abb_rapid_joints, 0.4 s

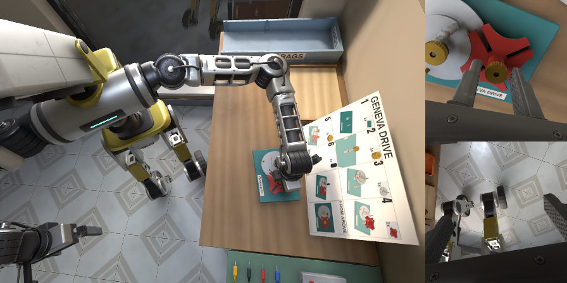R joints 104 59 -89 126 -77 96 -113, 344 -211 235, 0 0 -100, 0 -100 0, 110. L joints 54 71 -62 93 -101 84 94, 426 419 71, 1 0 -100, 96 -26 1, 35. Torso joints 413. Base. Camera 497 197 824, -39 8 -92, 42 90 -10
T_ROB_R: MoveAbsJ [103.7,59.1,-88.9,125.5,-76.8,96.2,-112.7], vmax, fine, tool0;
T_ROB_R: g_MoveTo 110.0;
T_ROB_L: MoveAbsJ [54.4,71.1,-61.6,93.0,-101.2,84.3,94.2], vmax, fine, tool0;
T_ROB_L: g_MoveTo 35.3;
Set_torso [413.4];
Set_base [0.0,0.0,0.0];

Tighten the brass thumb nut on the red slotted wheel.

T_ROB_L: MoveAbsJ [52.3,70.6,-59.0,93.0,-102.0,85.3,144.7], vmax, fine, tool0;
